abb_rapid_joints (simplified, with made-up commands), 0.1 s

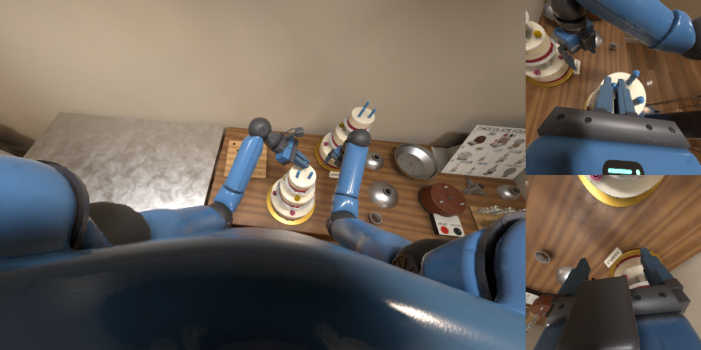R joints 11 15 93 0 -108 -150, 515 -299 236, 0 0 -100, 65 76 0, 94. L joints -23 14 107 52 -100 122, 431 -117 393, -14 -78 -61, -98 18 0, 10. Torso joints 835. Base. Camera 90 7 979, 42 5 -90, 11 -99 0
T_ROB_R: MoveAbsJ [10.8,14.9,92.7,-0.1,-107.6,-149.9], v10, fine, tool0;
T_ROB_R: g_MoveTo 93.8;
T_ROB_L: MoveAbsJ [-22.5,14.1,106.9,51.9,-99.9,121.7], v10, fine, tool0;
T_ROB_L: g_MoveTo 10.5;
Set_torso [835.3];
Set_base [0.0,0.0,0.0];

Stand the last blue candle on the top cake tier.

T_ROB_R: MoveAbsJ [10.8,15.0,92.6,-0.1,-107.6,-149.9], v10, fine, tool0;
T_ROB_L: MoveAbsJ [-22.7,14.1,106.6,51.5,-100.0,121.6], v30, fine, tool0;
T_ROB_L: g_MoveTo 29.5;
Set_base [0.1,0.0,0.0];
